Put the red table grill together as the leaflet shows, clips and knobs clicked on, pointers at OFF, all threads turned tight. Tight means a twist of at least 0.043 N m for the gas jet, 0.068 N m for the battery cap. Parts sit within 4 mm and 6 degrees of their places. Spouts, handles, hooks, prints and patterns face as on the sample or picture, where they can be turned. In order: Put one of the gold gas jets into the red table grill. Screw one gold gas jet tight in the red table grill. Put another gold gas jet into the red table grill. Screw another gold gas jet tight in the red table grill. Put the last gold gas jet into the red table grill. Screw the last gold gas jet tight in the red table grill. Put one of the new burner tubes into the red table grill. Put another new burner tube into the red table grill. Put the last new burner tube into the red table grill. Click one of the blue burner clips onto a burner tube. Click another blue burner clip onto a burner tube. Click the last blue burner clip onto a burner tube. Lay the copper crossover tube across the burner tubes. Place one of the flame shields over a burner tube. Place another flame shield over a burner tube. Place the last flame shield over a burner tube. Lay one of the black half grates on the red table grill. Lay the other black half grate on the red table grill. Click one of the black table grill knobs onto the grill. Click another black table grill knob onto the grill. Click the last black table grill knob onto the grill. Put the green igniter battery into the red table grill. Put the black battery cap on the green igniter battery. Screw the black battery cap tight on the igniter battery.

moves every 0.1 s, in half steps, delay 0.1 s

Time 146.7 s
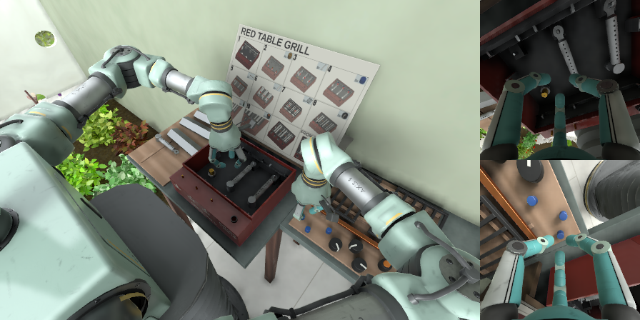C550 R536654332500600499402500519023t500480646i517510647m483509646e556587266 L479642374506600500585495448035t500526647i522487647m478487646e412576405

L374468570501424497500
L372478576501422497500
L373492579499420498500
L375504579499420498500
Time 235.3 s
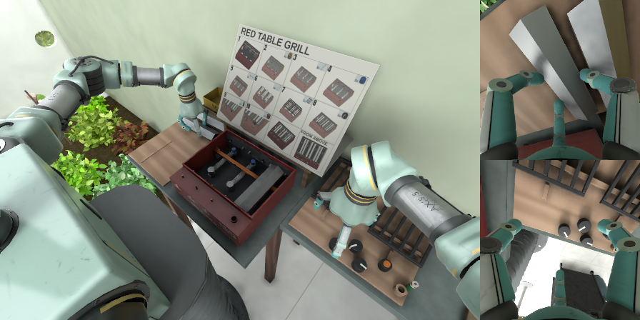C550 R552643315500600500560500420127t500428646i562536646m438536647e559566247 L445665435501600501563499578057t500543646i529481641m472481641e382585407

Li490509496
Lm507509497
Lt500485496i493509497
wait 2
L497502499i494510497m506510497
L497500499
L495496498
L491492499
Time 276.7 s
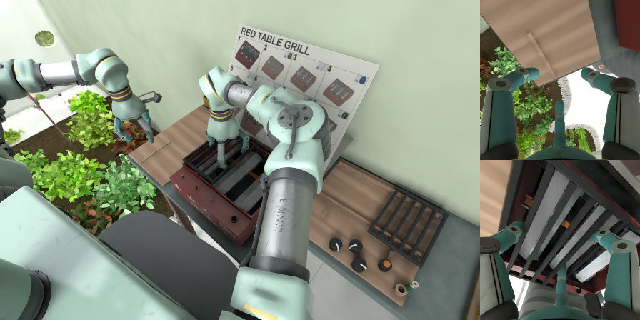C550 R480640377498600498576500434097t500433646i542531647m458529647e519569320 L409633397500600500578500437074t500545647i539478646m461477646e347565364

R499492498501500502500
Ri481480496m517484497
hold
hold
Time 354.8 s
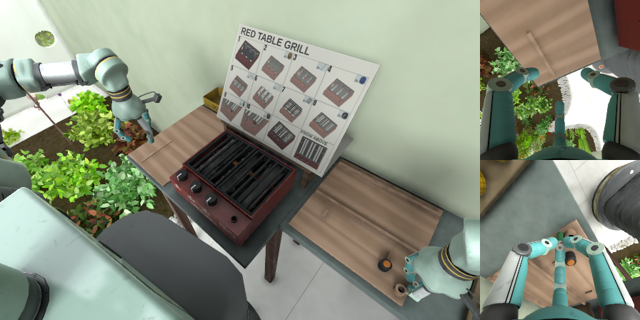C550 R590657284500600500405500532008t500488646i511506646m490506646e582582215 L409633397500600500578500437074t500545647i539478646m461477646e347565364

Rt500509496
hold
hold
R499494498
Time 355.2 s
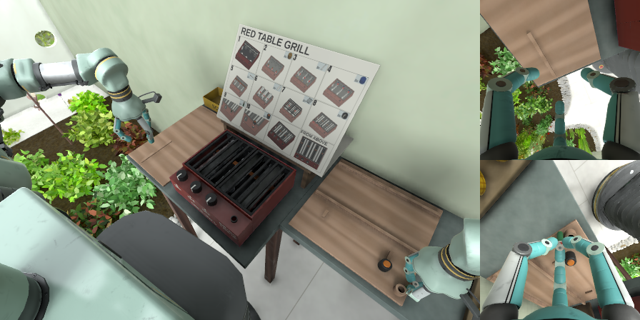C550 R590657284500600500405500532008t500487646i511506646m490505646e582582215 L409633397500600500578500437074t500545647i539478646m461477646e347565364

R499488498
R497482499
R497478499
R497472499
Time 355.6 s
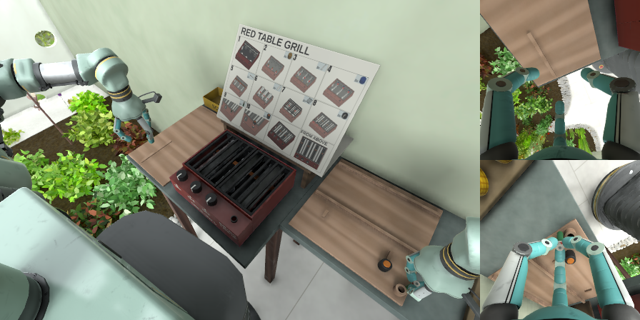C550 R590654284500600500405500532008t500488646i511506646m490505646e582581215 L409633397500600500578500437074t500545647i539478646m461477646e347565364

R499468498
R499464498
R497464499
R492464503
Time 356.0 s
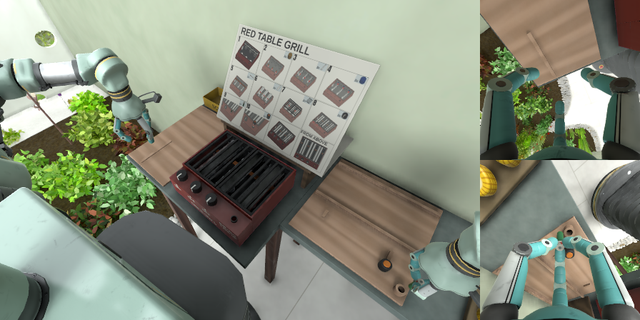C550 R590648284500600500405500532008t500488646i511506646m490505646e582580214 L409633397500600500578500437074t500545647i539478646m461477646e347565364

R483464506
R460466514
R434466524500498500500
R402468535
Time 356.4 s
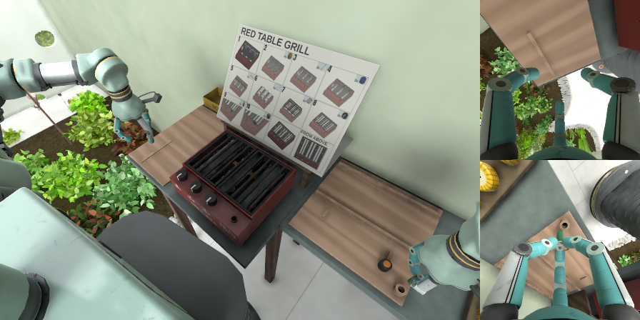C550 R584643286500600500405500532008t500488646i511506646m490505646e582578216 L409633397500600500578500437074t500545647i539478646m461477646e347565364

R380468545500496500500
R368470552
R361472552501496502500e508492597
R359472552501496502500
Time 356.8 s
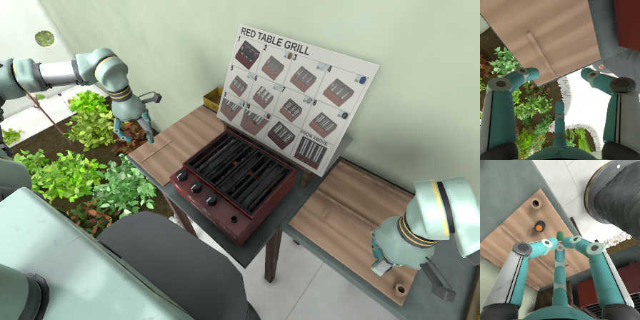C550 R562638295501600500405501530008t500488646i511506646m490505646e584577228 L409633397500600500578500437074t500545647i539478646m461477646e347565364

R361474552501496502500
R361476552501496502500
R361478552499496503500
R361478552498496501500
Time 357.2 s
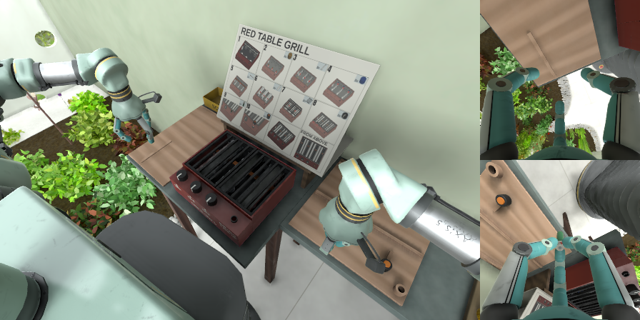C550 R537634304500600500404500527008t500488646i511506646m490505646e582577251 L409633397500600500578500437074t500545647i539478646m461477646e347564364

R361480552500496500500
R361482552501496502500
R361486552501496502500
R362488549501496502500
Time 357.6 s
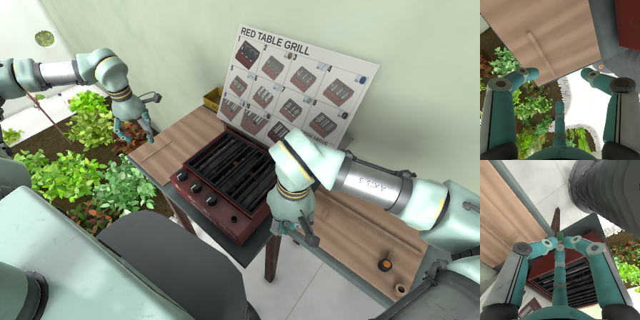C550 R509631315500600499403500525008t500488646i511506646m490505646e571577278 L409633397500600500578500437074t500545647i539478646m461477646e347564364

R366492548501496502500
R383496542501496502500
R404500535
R438504521
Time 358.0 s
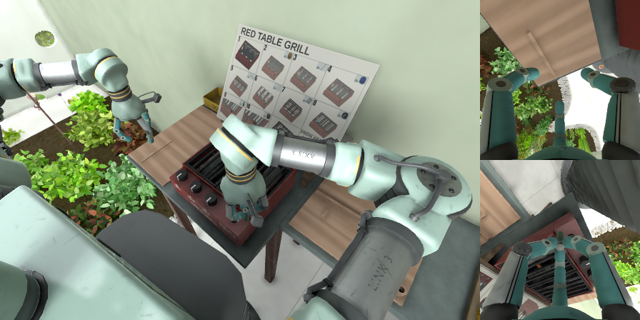C550 R488631323500600499403500523008t500488646i511506646m490505646e555578299 L409633397500600500578500437074t500545647i539478646m461477646e347564364

R463508510
R486512503
R496514499502498499500
hold
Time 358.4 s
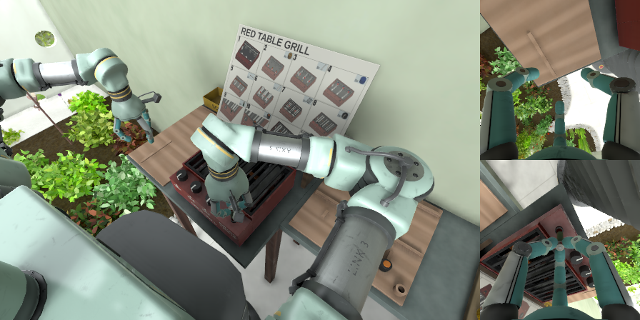C550 R485633324500600499403500523008t500488646i511506646m490505646e551580302 L409633397500600500578500437074t500545647i539478646m461477646e347564364

hold
hold
hold
hold
hold
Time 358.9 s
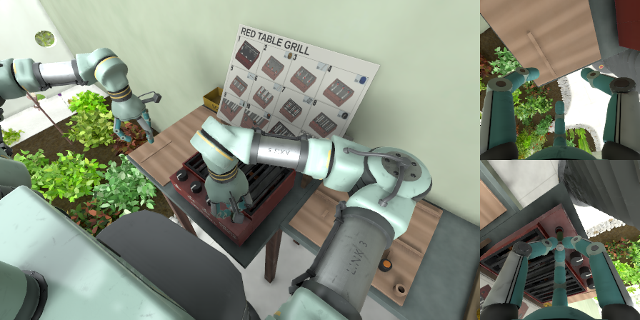C550 R485633324500600500402500522008t500488646i511506646m490505646e551580303 L409633397500600500578500437074t500545647i539478646m461477646e347564364

hold
R502498495
hold
R502498495
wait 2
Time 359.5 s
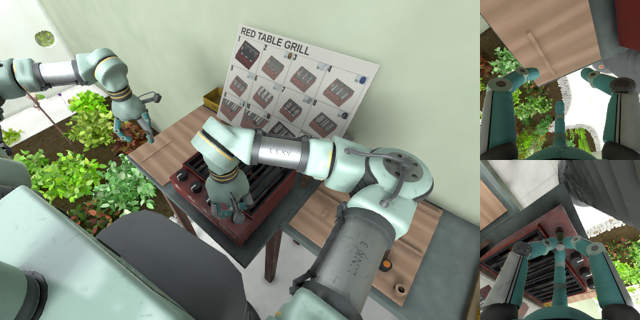C550 R486633324500600500402500522008t500488646i511506646m490505646e552580302 L409633397500600500578500437074t500545647i539478646m461477646e347564364

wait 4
R501500497
R501502496
R501504496
R501504496
R501506497
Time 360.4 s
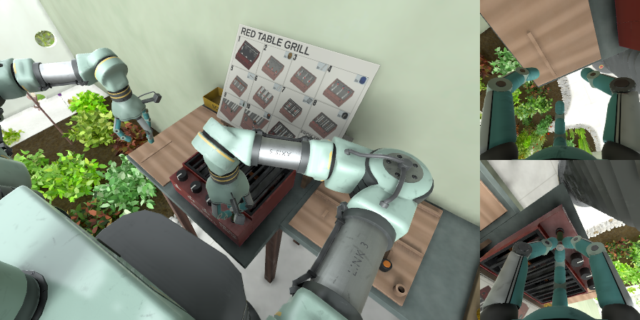C550 R486634324500600500402500522008t500488646i511506646m490505646e552581302 L409633397500600500578500437074t500545647i539478646m461477646e347564364

R501506497
R500508500
R499508498
R499510498
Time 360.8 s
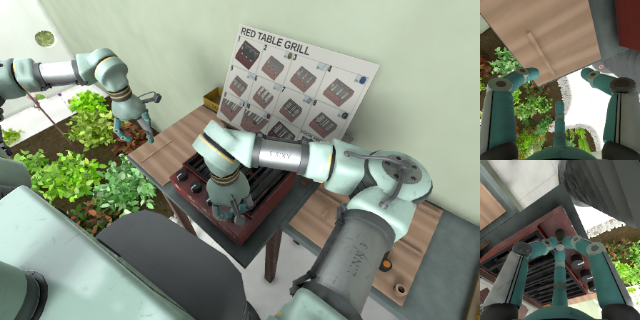C550 R486636324500600500402500522008t500488646i511506646m490505646e552582302 L409633397500600500578500437074t500545647i539478646m461477646e347564364

R501510497
R501510497
R501510496
R501510496
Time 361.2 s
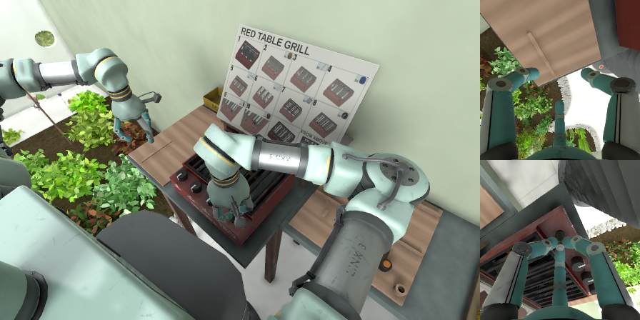C550 R486638324500600500402500522008t500488646i511506646m490505646e552584302 L409633397500600500578500437074t500545647i539478646m461477646e347564364

R501510496
R499510498
R499512498
R499512498
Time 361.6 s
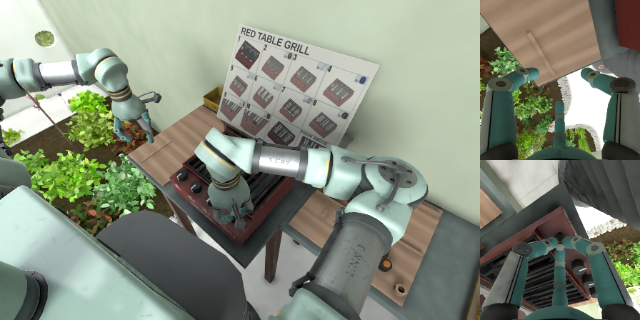C550 R486640324500600500402500522008t500488646i511506646m490505646e552585302 L409633397500600500578500437074t500545647i539478646m461477646e347564364

R501510496
R501510496
R501510496
R501510497
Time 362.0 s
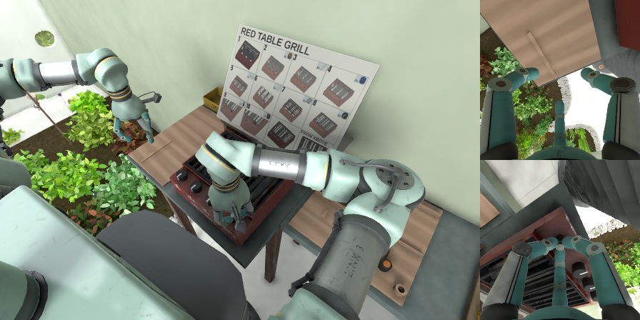C550 R486643324500600500402500522008t500488646i511506646m490505646e552587301 L409633397500600500578500437074t500545647i539478646m461477646e347564364

R501506497
hold
Ri488493493m512492492
hold
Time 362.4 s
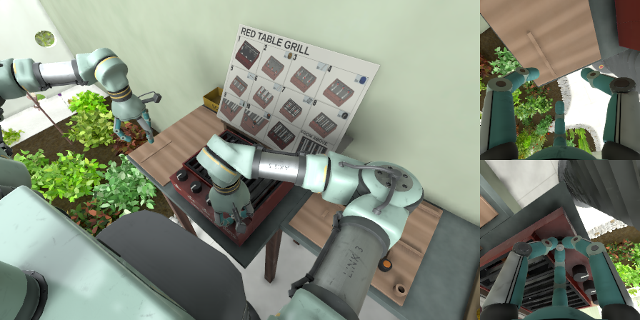C550 R486644324500600500402500522008t500487646i511506646m490505646e552588301 L409633397500600500578500437074t500545647i539478646m461477646e347564364

hold
Rt500505498i494497497m506496497
Rt500501500i499500500m500501500
Rt500499500i501501500m499501500
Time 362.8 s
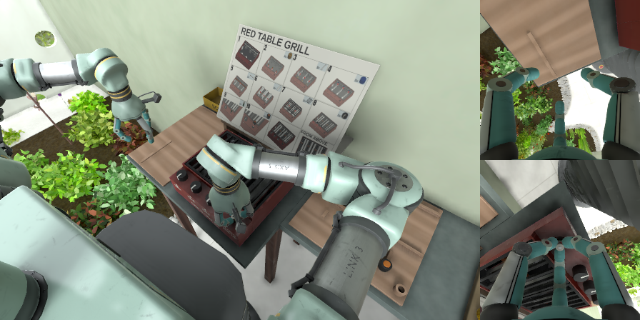C550 R486644324500600500402500522010t500487646i512506646m489506647e552588301 L409633397500600500578500437074t500545647i539478646m461477646e347564364

Rt500497500i502501500m498501500
Rt500496499i503501499m497501499
hold
Rt500499500i502501500m497502500
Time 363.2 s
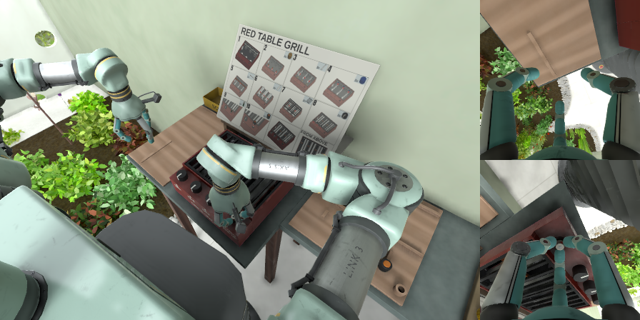C550 R486644324500600500402500522015t500483646i514507646m487507646e552588301 L409633397500600500578500437074t500545647i539478646m461477646e347564364

Rt500499501
Ri501501501
Rm499501500
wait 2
R499480496
R501462496t500496500i504502500m496502500
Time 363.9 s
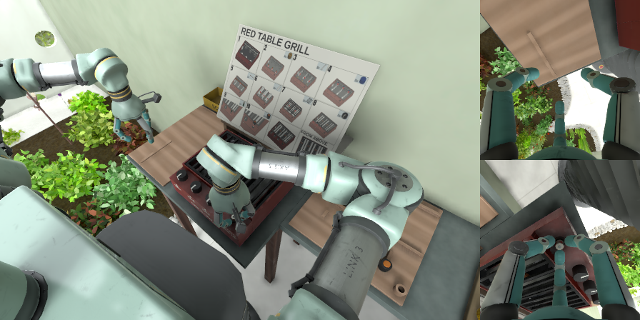C550 R486643324500600500402500522020t500482647i516509647m484509646e552587301 L409633397500600500578500437074t500545647i539478646m461477646e347564364

R507450496500496500500t500492500i507505500m493505500
R516454492500486500500
R542466486500466500500
R568476477500442500500t500498500i502501500
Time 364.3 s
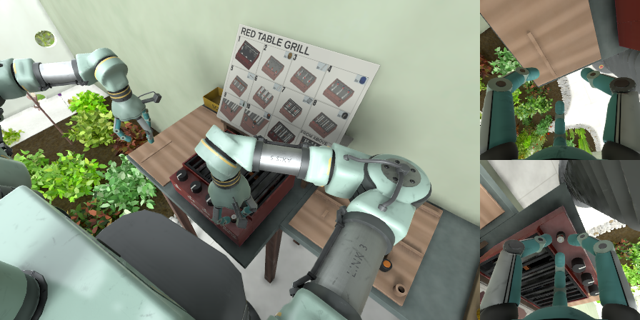C550 R487636324500600500401500517034t500475647i522513647m478513646e554581300 L409633397500600500578500437074t500545647i539478646m461477646e347564364

R601490468500416500500
R624500460500396500500
R637510455500386500500
R637514455500382500500
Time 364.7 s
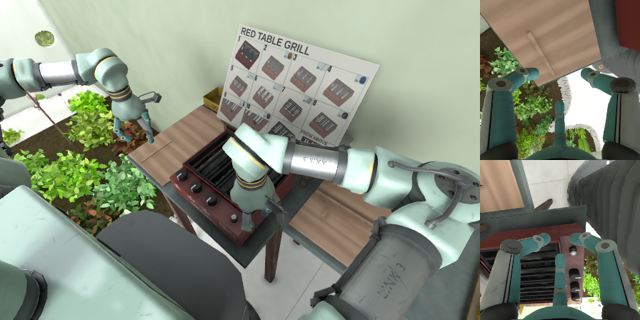C550 R505635318500600500406500465037t500473647i523513647m477514646e569574282 L409633397500600500578500437074t500545647i539478646m461477646e347564364

R636520458500384500500e560458374
R632524459500384500500e546462381
R630528460500388500500
R626530461500390500500
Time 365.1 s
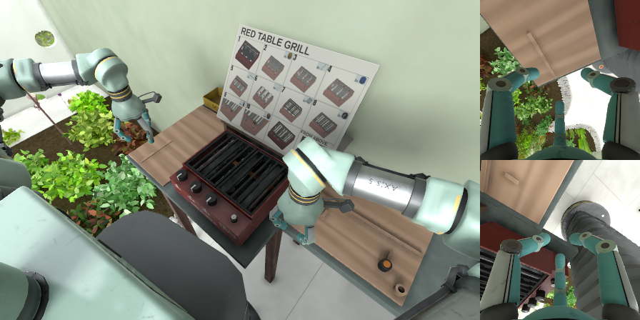C550 R530639311500600500452500413037t500473647i523513647m477514646e579567260 L409633397500600500578500437074t500545647i539478646m461477646e347565364

R626530459500390500500
R626530459502390499500
R624530460501392497500
R624530462501392497500
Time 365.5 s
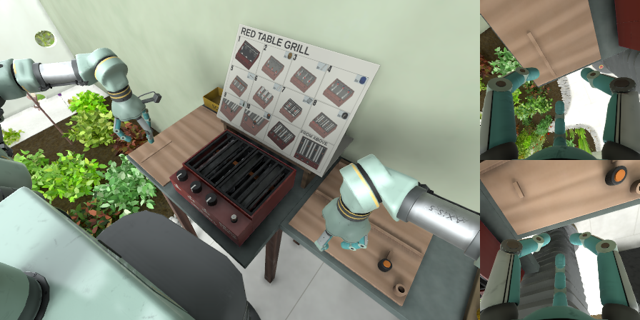C550 R552645305499600500516500401037t500473647i523513647m477514646e583567242 L409633397500600500578500437074t500545647i539478646m461477646e347565364

R621528463499394498500
R612526464500402500500
R597524469500414500500
R570520476502436499500
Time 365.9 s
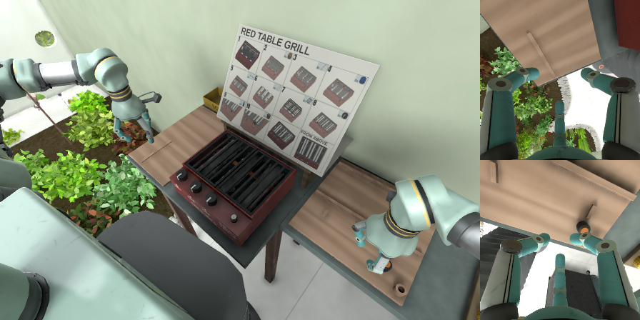C550 R573650299499600500571500429037t500473647i523513647m477514646e583568232 L409633397500600500578500437074t500545647i539478646m461477646e347565364

R544516485501460497500e500498494
R520508491499480498500
hold
hold
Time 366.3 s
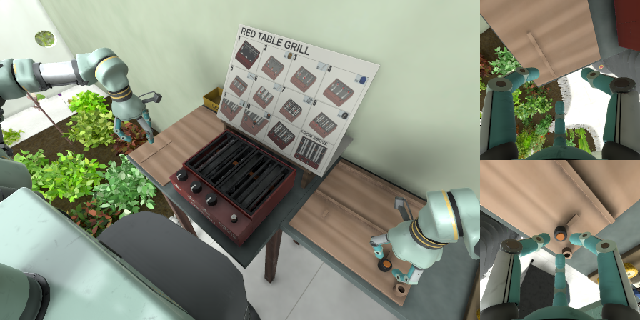C550 R581653296500600500586500448037t500473647i523513647m477514646e583568231 L409633397500600500578500437074t500545647i539478646m461477646e347565364

hold
hold
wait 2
R496498501
hold
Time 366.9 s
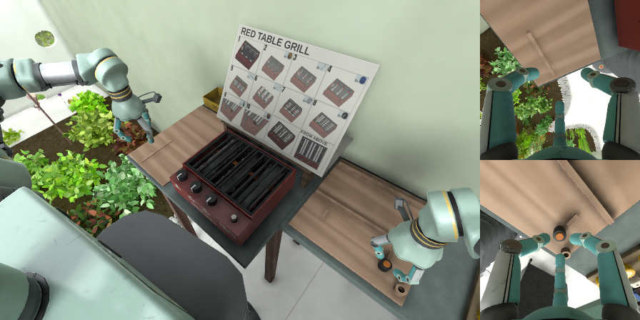C550 R581653296500600500586500449037t500473647i523513647m477514646e583568231 L409633397500600500578500437074t500545647i539478646m461477646e347565364

hold
hold
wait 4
R499504498
R499510496
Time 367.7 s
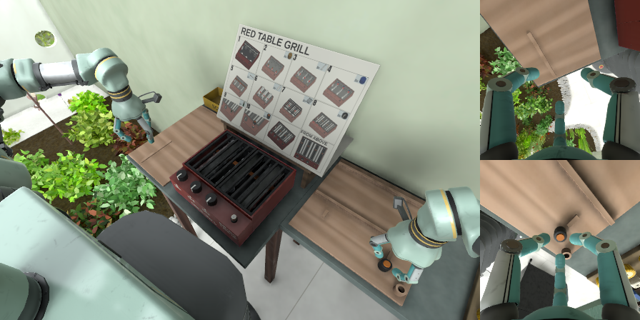C550 R581654297500600500586500449037t500473647i523513647m477514646e583568231 L409633397500600500578500437074t500545647i539478646m461477646e347565364

R499518496
R499524498
R499528498
R499530498
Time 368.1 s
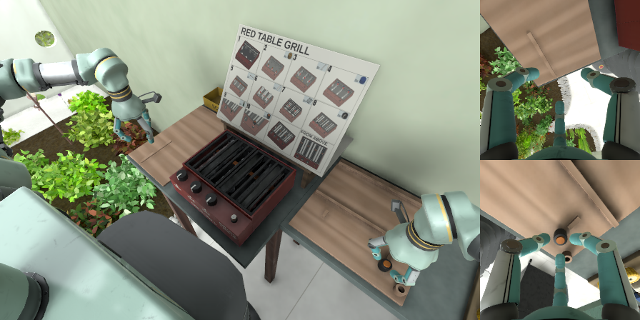C550 R581658296500600499586500448037t500473647i523513647m477514646e583570232 L409633397500600500578500437074t500545647i539478646m461477646e347565364

R499526498
R499520498
R499512498
R499508498
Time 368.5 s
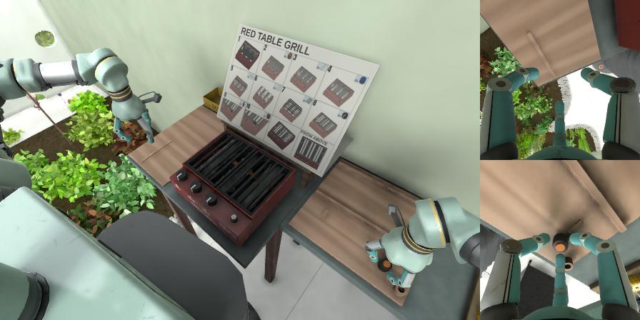C550 R581662297500600499586500449037t500473647i523513647m477514646e584572233 L409633397500600500578500437074t500545647i539478646m461477646e347565364

hold
hold
hold
Rt500505500i496497500m506496500
Rm508495500
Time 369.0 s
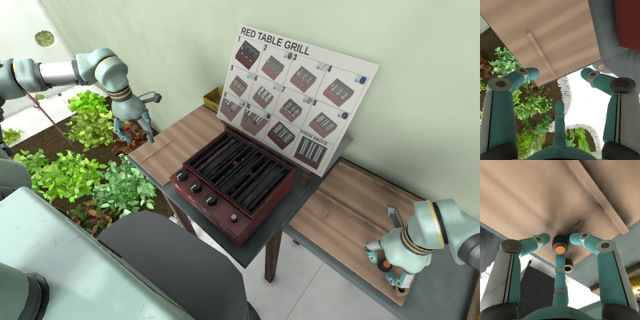C550 R581663297500600500586500449035t500474647i522513647m478513646e584572234 L409633397500600500578500437074t500545647i539478646m461477646e347565364

Rt500505500i496497500m504497500
Rt500505500i495498500m504497500
Rt500505500i495498500
Rt500502499i497498499m503498499
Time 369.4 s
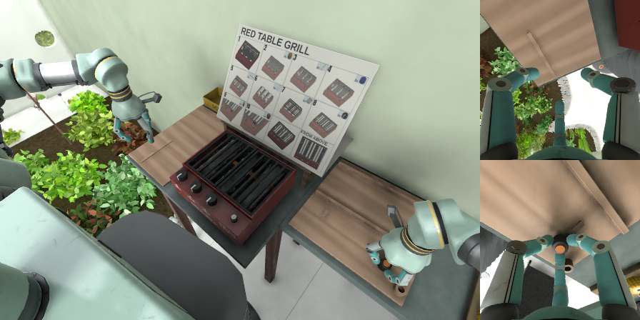C550 R581663297500600500586500449023t500480647i517510647m483509647e584572234 L409633397500600500578500437074t500545647i539478646m461477646e347565364

Rt500507496i491494495m510495495
Rt500512494i485491491m516491491
Rt500513493i483490490m517490490
Rt500513494i484491491
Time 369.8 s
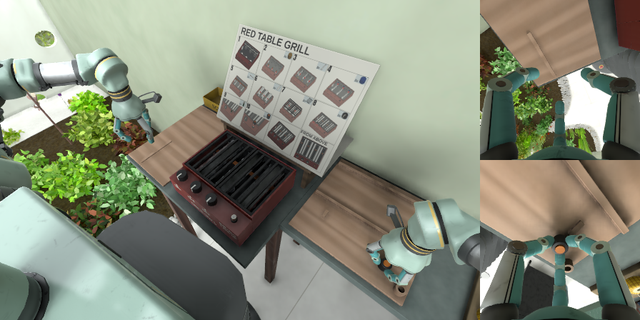C550 R581663297500600500586500449020t500482646i516509646m485508646e584572234 L409633397500600500578500437074t500545647i539478646m461477646e347565364

Rm516491491
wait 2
R499494496
R499492496
R499486498
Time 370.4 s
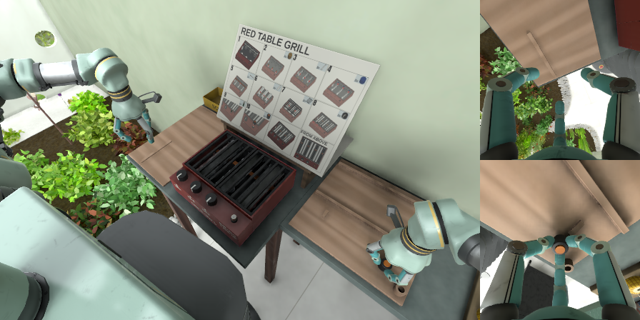C550 R581662296500600500586500449020t500482646i516509646m485508646e584572233 L409633397500600500578500437074t500545647i539478646m461477646e347565364

R499480498
R499474498
R497472499500498500500
R492468501500494500500
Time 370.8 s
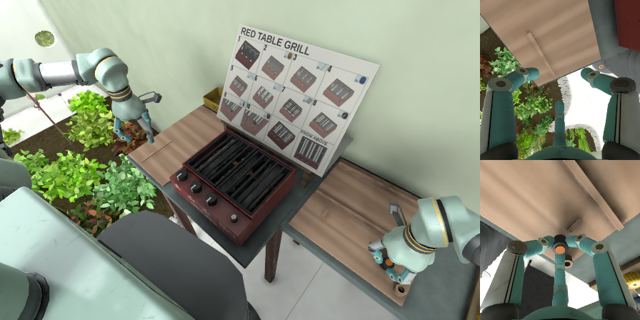C550 R581659296500600500586500449020t500482646i516509646m485508646e584571232 L409633397500600500578500437074t500545647i539478646m461477646e347565364

R482466504500486500500
R459462510500468500500
R432460517500446500500
R400460528500420500500
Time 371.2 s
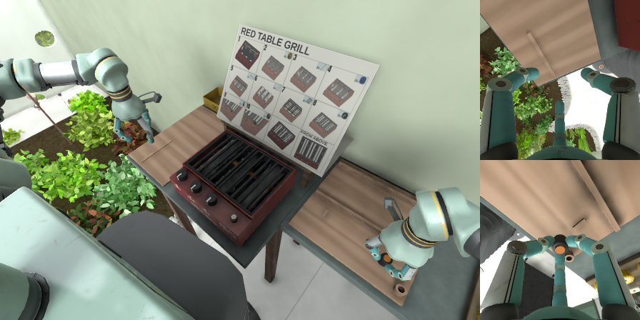C550 R575653298500600500593500464020t500482646i516509646m485508646e583567233 L409633397500600500578500437074t500545647i539478646m461477646e347565364

R377460536500402500500
R361460539500390500500
R357458540501386502500e479456600
R355460539501384502500e469450612
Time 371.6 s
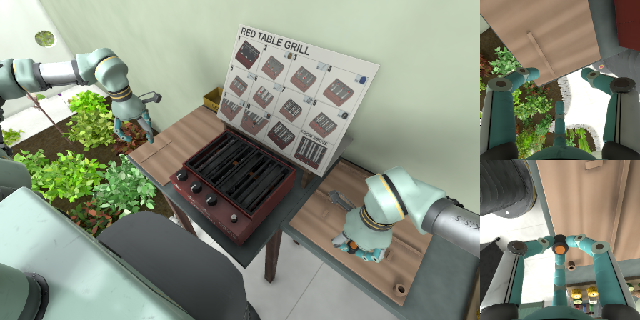C550 R552646305501600500596499528020t500482646i516509646m485508646e581561247 L409633397500600500578500437074t500545647i539478646m461477646e347565364

R355462539499386503500e459452622
R357464538500386500500
R357466538501386502500
R357468538501384502500
